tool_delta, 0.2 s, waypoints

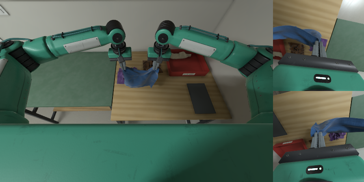R 107 473 429, -5 100 1, -100 -5 0, 3. L -75 471 428, 5 100 0, -100 5 -1, 3. Base. Head 0 60. Camera 815, 0 87 50, 100 0 0

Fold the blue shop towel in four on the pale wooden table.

R500497500501500500502 L500503500499500500501 B500500500 E500500
